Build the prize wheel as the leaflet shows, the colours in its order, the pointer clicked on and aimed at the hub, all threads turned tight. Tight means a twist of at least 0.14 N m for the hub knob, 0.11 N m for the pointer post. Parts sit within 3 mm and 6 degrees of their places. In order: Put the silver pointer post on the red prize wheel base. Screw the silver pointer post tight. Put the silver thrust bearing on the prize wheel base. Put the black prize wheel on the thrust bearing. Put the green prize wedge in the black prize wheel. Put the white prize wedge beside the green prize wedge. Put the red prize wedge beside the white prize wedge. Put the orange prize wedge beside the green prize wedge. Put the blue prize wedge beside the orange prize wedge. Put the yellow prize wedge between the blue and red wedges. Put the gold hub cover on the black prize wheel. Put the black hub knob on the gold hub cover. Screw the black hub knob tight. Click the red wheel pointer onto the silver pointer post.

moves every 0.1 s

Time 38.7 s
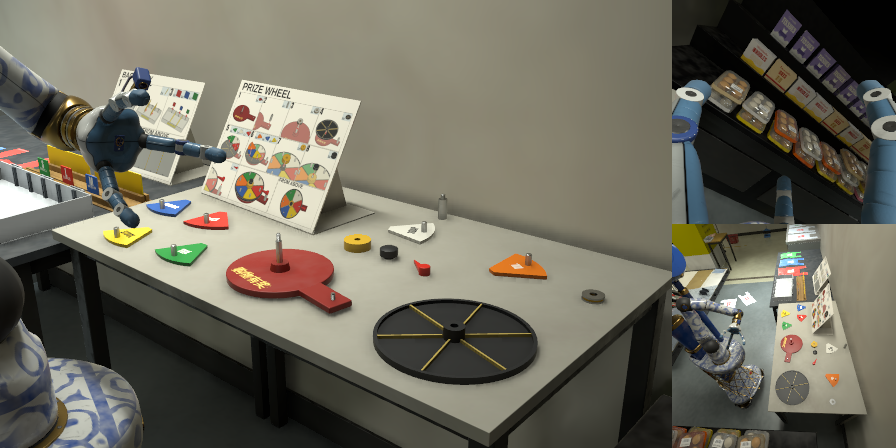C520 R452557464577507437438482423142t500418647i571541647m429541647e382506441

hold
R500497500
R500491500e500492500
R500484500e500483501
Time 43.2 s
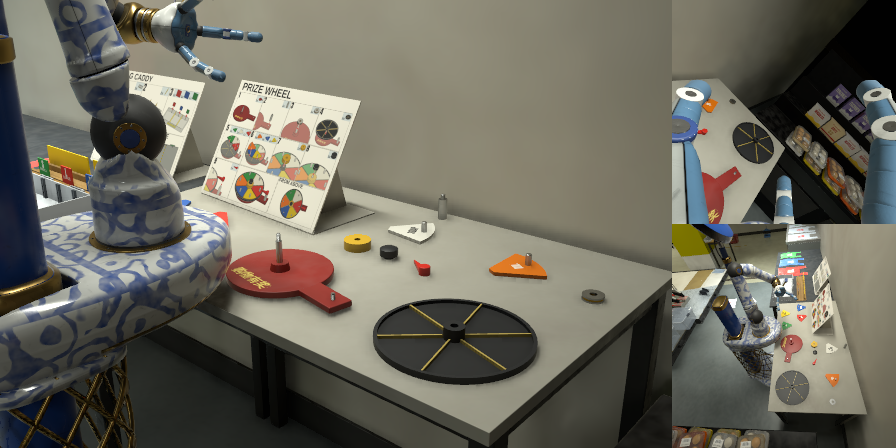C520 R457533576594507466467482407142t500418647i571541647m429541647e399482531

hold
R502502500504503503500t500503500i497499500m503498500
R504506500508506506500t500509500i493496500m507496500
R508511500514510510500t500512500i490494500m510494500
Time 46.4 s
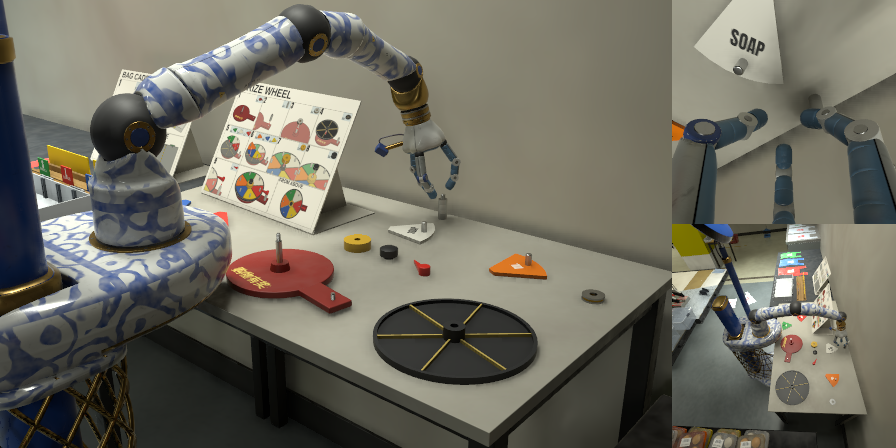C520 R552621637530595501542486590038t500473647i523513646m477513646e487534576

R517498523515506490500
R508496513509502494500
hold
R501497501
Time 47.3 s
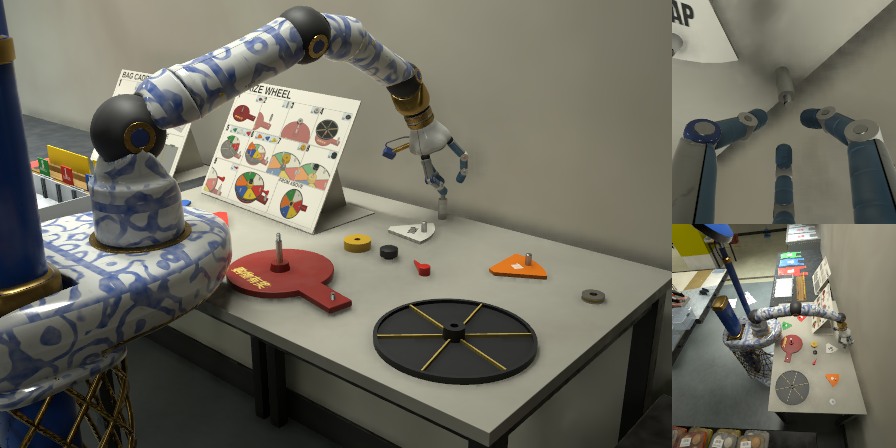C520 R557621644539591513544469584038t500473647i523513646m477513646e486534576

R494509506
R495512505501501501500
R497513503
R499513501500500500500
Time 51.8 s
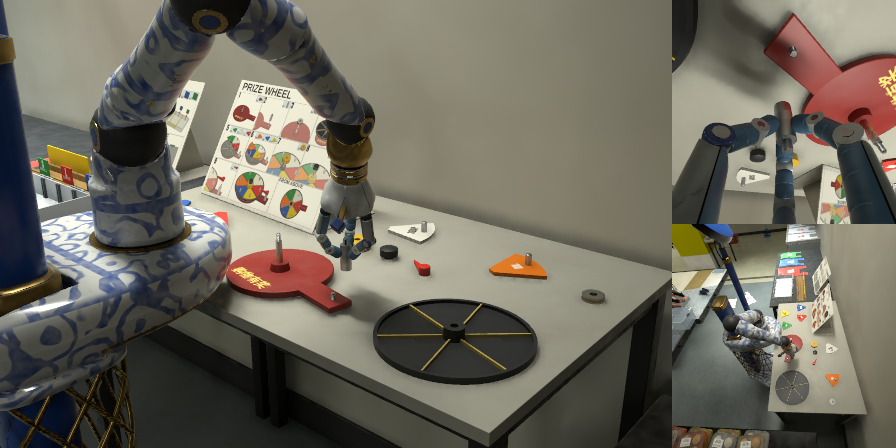C520 R504620549495596529423478560015t500486646i514508646m486509646e465511478

R481507466499489501500e480510476
R490508481499493501500e491507488
R496505493
R499501498
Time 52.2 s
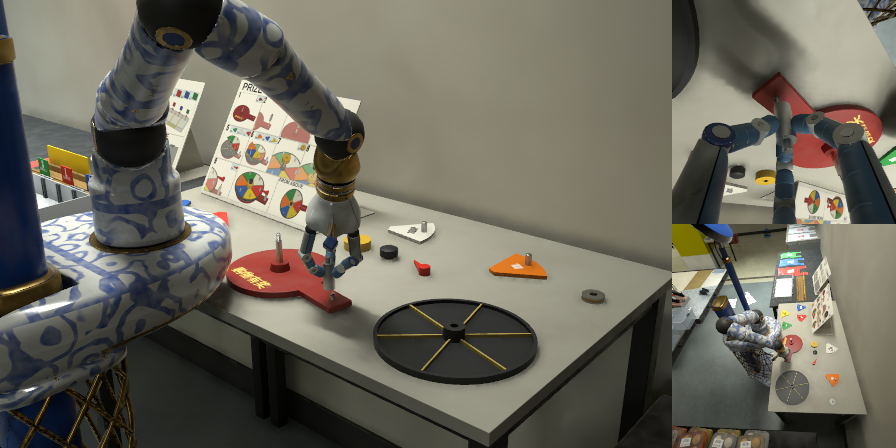C520 R497623536491596526415479548015t500486646i514508646m486509646e460514471

hold
hold
R501500500
R503501501501500500500
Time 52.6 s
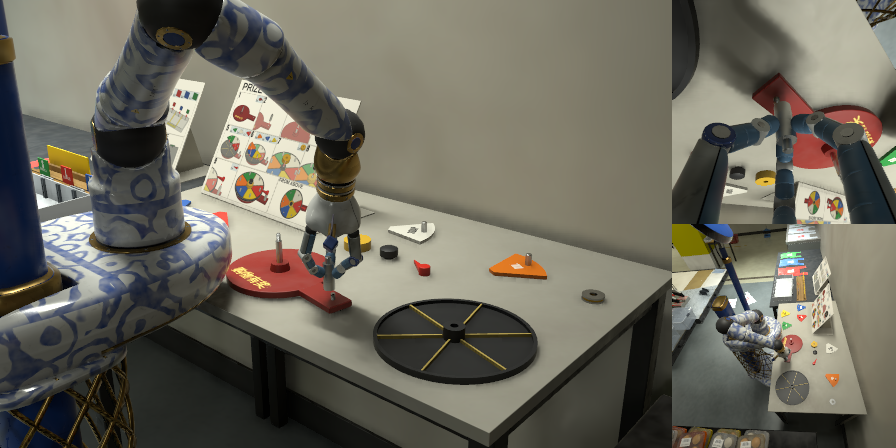C520 R497623536491596526415479548015t500486646i514508646m486509646e460514471

R504503501503500500500
R504504500503500501500
hold
hold
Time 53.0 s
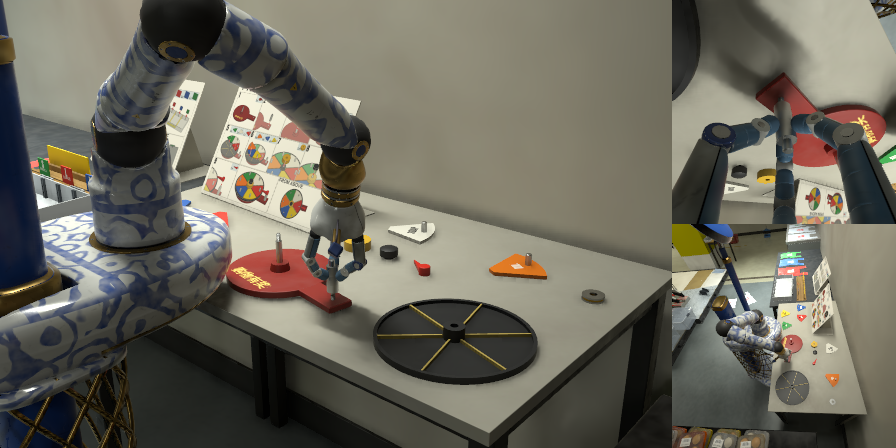C520 R498624536490595529415476548015t500486646i514508646m486509646e461517469

R500502500
R500504500
R501505500
R500505500
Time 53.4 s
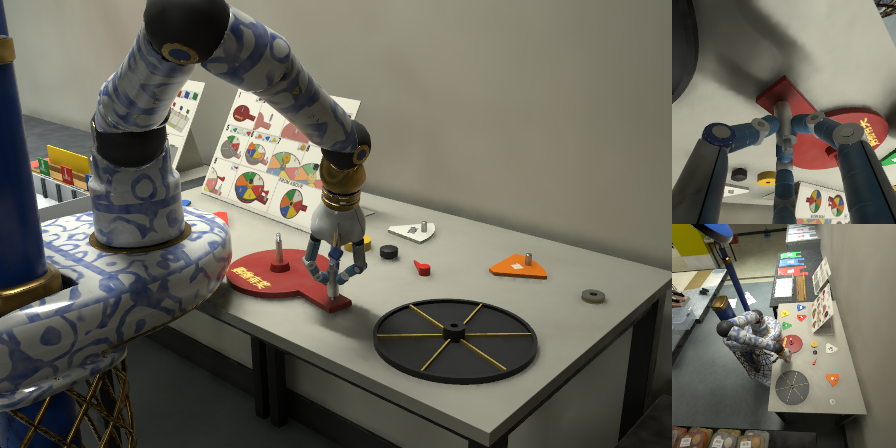C520 R499626536490595529415476548015t500486646i514508646m486509646e462518469

R500505500
R500505500
R500505500
R500499501t501512494i486493493
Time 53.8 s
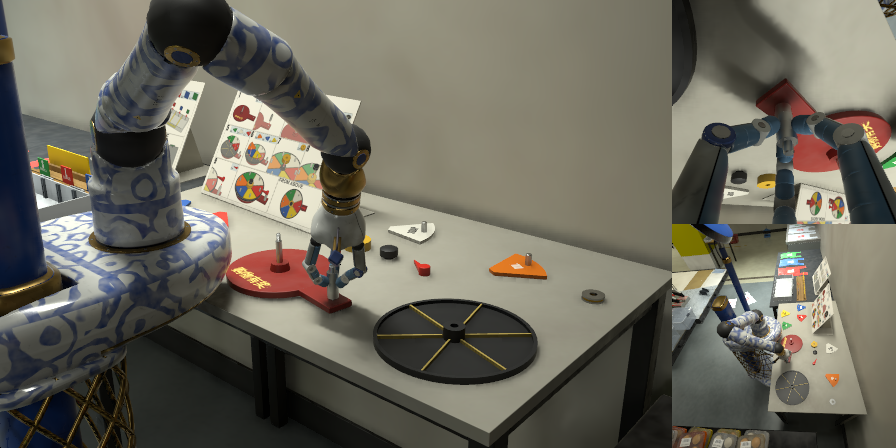C520 R499627536490595529415476548015t500487645i513509645m486509646e463518469

hold
Rt501512494i485492492m515492492
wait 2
Rt501512493
Rt501508497i491495496m509496496
R500500501500502500500t500501499i498499499m502499499
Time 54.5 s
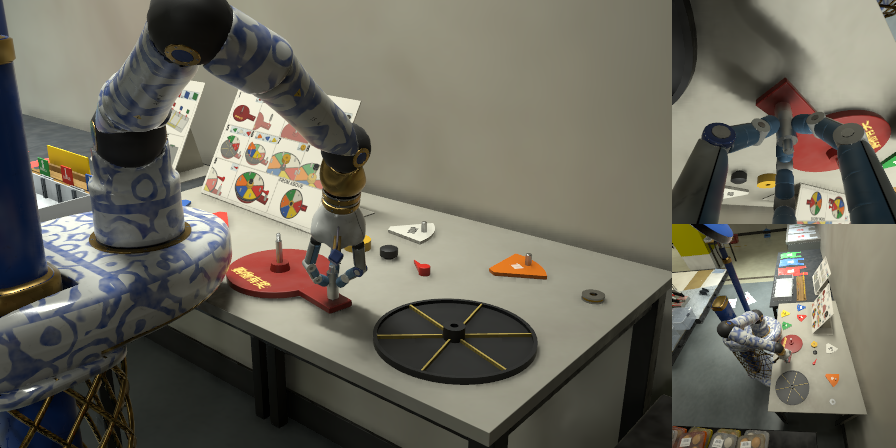C520 R499627536490595529415477548016t500486646i514509646m486509646e463518470

R500500501500501500500t500499500i501500500m499500500
R500500501501497499500t500499500i501501500m499501500
R500500501498492497500t500498500i501501500m498501500
R499499502491487494500t500498500i501501500m498501500
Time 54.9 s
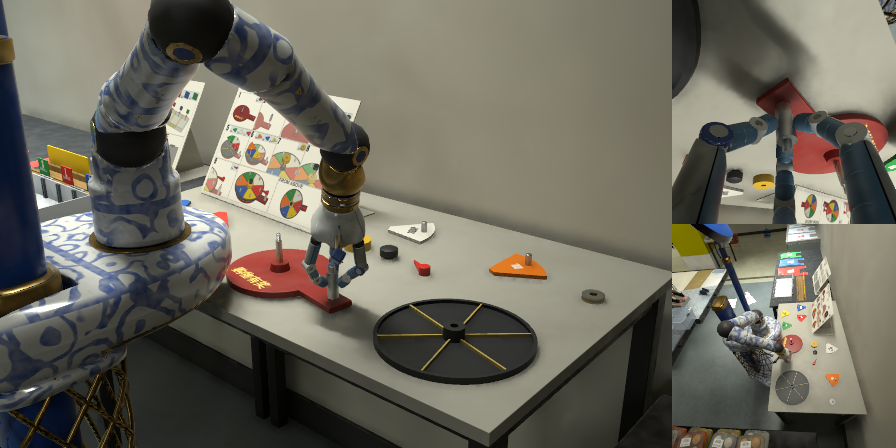C520 R498627536491596526411480542020t500484646i516510646m484510646e463518470

R498499504484483491500t500496500i503502500m497502500
R498499505482481491500t500497500m498501500
R498498504484484493500t500497500i501501500
R500498502491492496500t500498500i501500500m499500500
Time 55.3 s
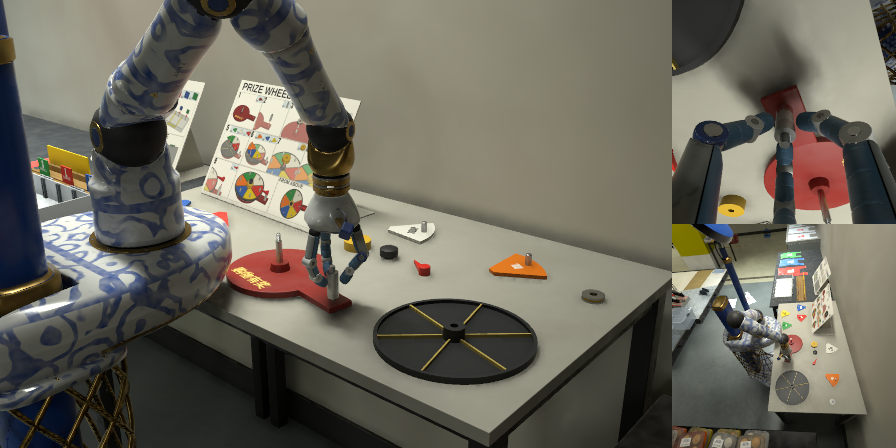C520 R498627537499600502402499522026t500480646i518512646m482511646e469507487

R500499500t500498500
Rm499500500
R500500500500500500500
R500500500t500503500i497498500m503498500
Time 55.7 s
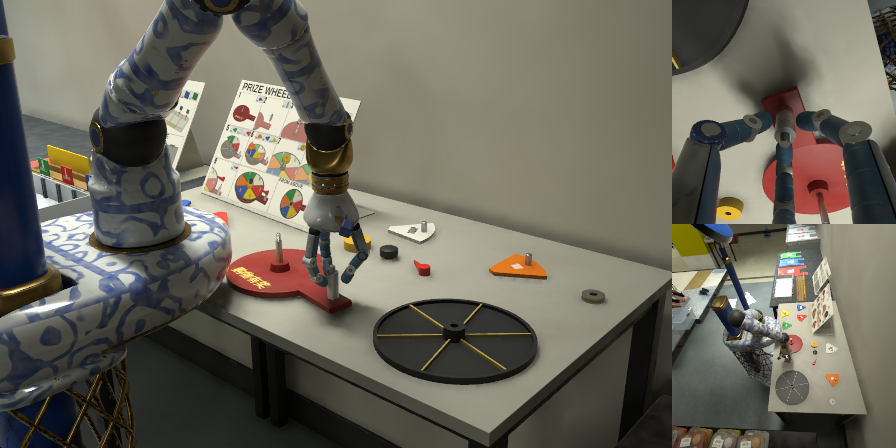C520 R498627537500600501402500521028t500478646i519511646m481511646e469506488

R499500499500501500500
R499500498500502500500t500504500i497498500m504498500
R499500499500503500500t500504500i497498500m504498500
R500500500500503500500i497498500m504498500
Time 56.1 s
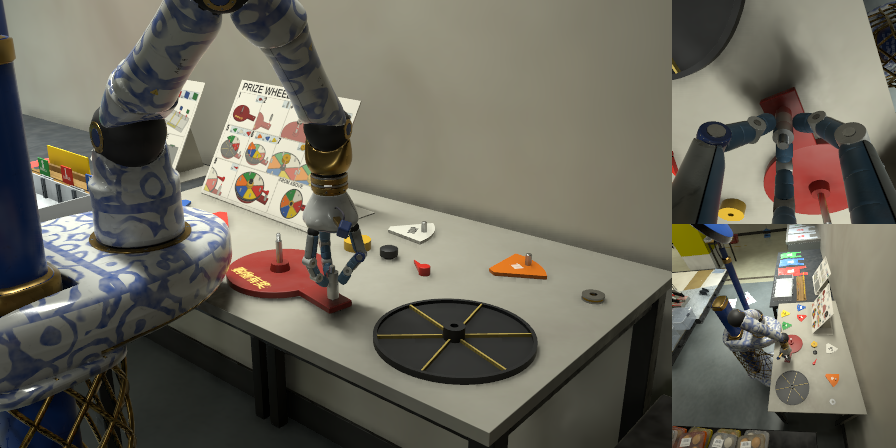C520 R498627537500600501403500525019t500483646i515509646m485509647e469505489

R500500500500502500500t500499500i497498500m504497500
R500500500500502500500i499499500m500499500
R500500500500503500500t500503499i497498498m504497498
R500500500500512500500t500508497i492496496m508495495e500500501
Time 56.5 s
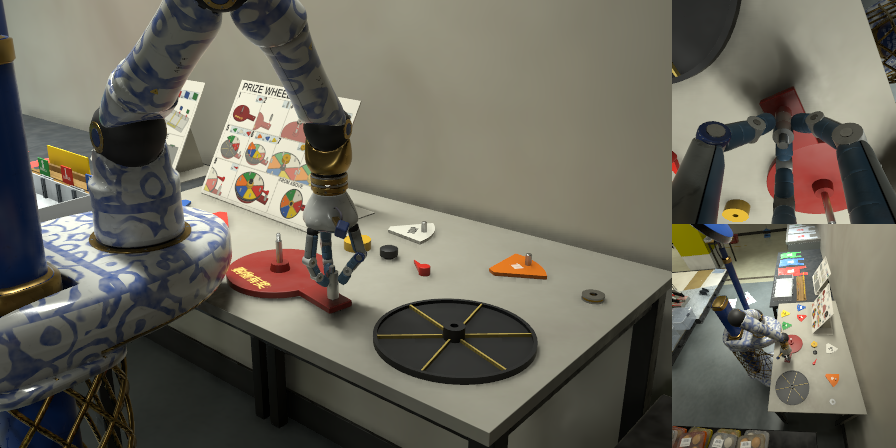C520 R498627537500600501404500530017t500483646i514508646m487508647e469505489

R500500499500532500500t500510496i489494494m511493493
R500500499500550501500m510493494
R500500500500556501500
R500500500500557500500e498487520
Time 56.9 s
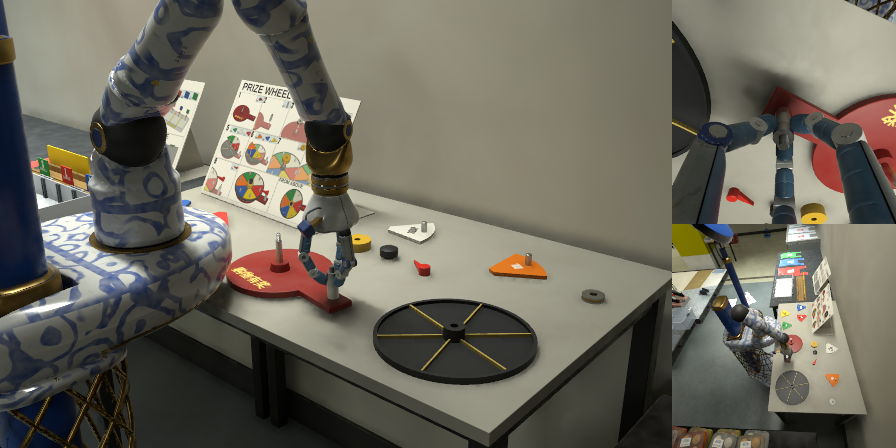C520 R498627537500600501448499585015t500484646i513508646m487508646e469501495

R500499500500558500500
R500499499501558500500
R499500499501557500500
R499499500500557500500e499491520
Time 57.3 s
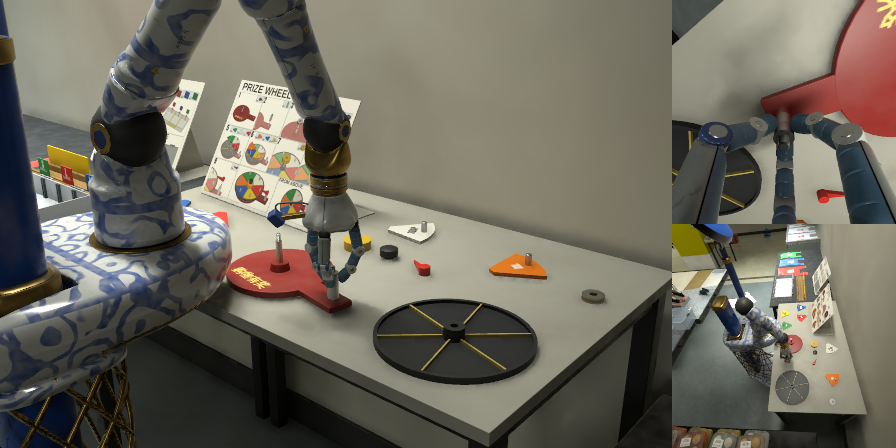C520 R498627537501600501531499595015t500484646i513508646m487508646e467496504

R500499500500557501500
R500500500500558501500
R499499500500558500500
R499499500500557500500
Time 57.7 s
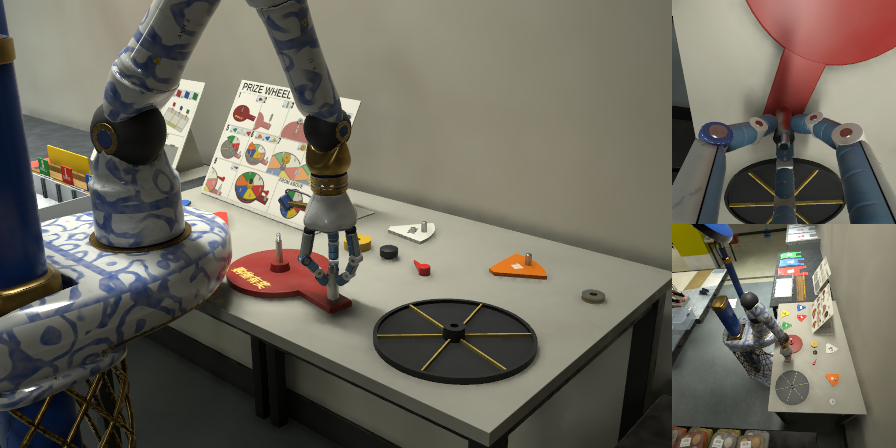C520 R498627537501600500593499538015t500484646i513508646m487509646e467493513

R499499499501557500500
R500499500500557500500
R500499500500557500500e498497515
R500499500500557500500
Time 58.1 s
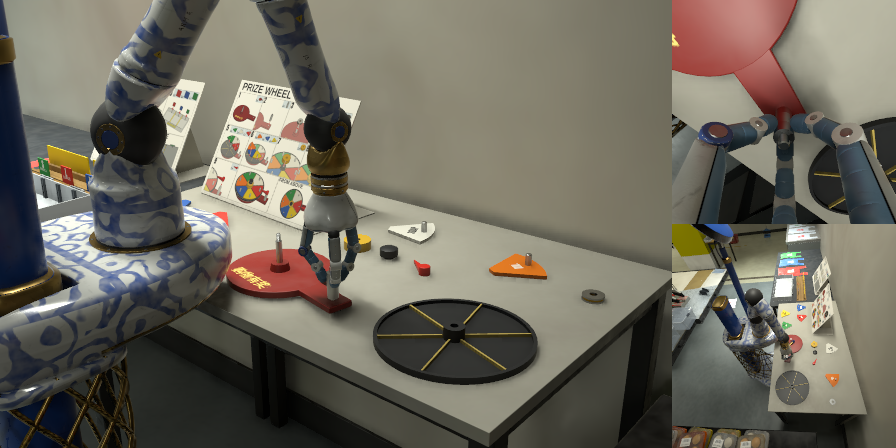C520 R498628537500600500589500454015t500484646i514508646m488509646e466491521

R499499500500557500500i489496495
R500499500500557500500
R500499500500557500500
R500499500500557499500
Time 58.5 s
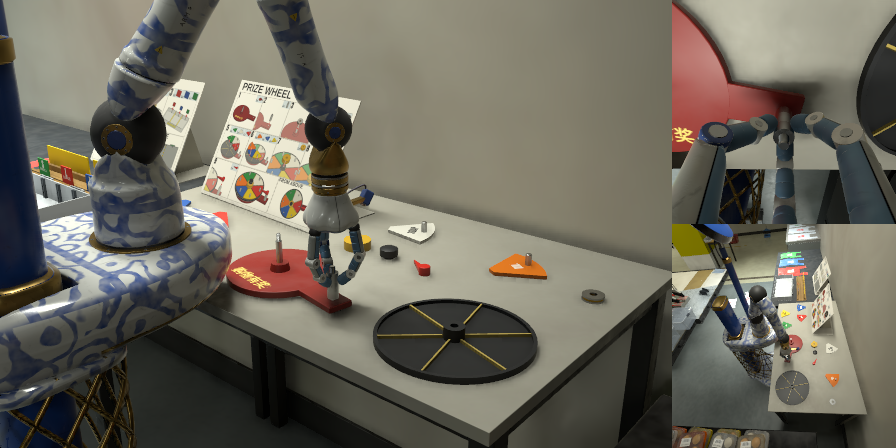C520 R498628537500600500524500403015t500484646i513508646m487508646e466491528

R500499500500557499500e498499513
R500499499500557500500
R500499499500557500500
R500499500500557500500
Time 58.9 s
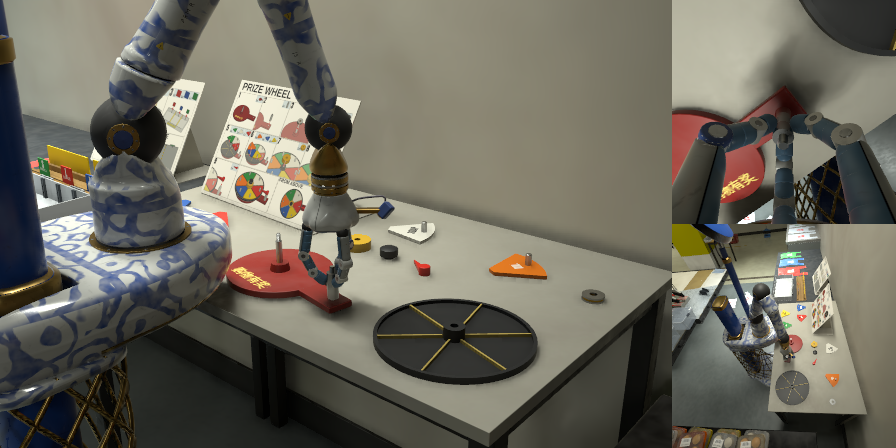C520 R498628537500600500442500419015t500484646i513508646m487508646e465491534

R500499500500557500500
R500499499500557500500
R500499499500557500500e498502523
R500499499500548500500e497503527
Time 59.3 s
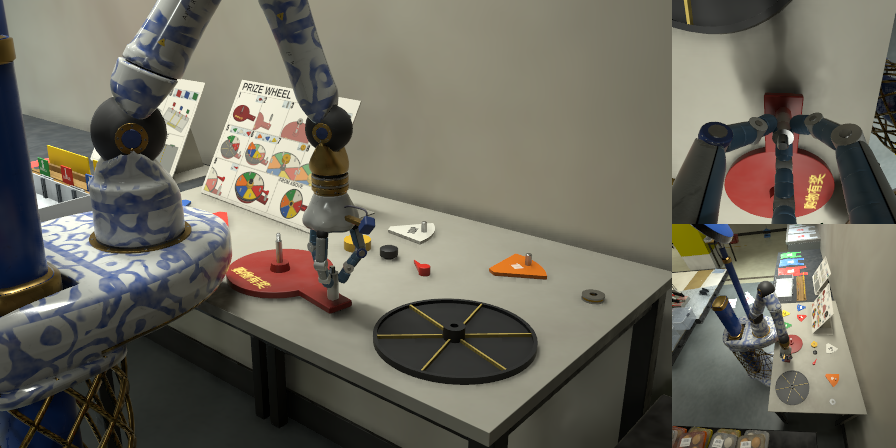C520 R498628537499600501400499490015t500484646i513508646m487508646e465491542

R500499500499526499500
hold
hold
R500499499500501501500t500507497i492496496m509494495
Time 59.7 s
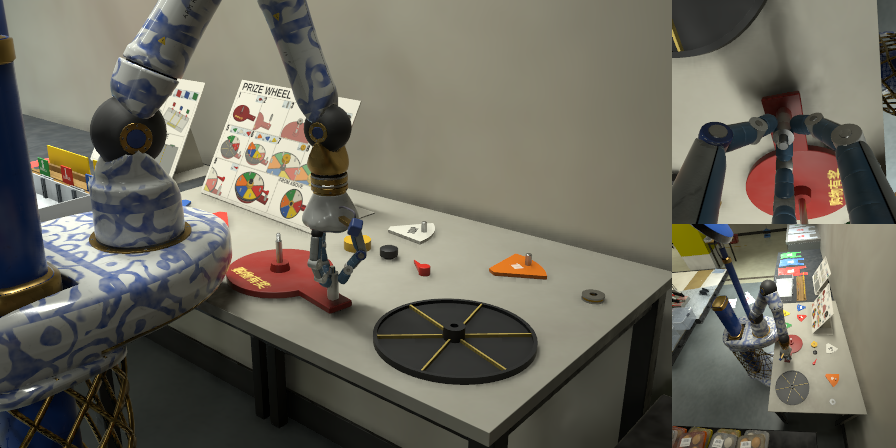C520 R497628537500600500400500505015t500484646i513508646m487508646e464492546

Rt500503499i497498498m504498498
R500499499500498500500t500499500i501500500m500501500e499500503
R500499499500491500500i501501500m499500500e499500503
R500499500500472500500t500498500i502501500m499500500
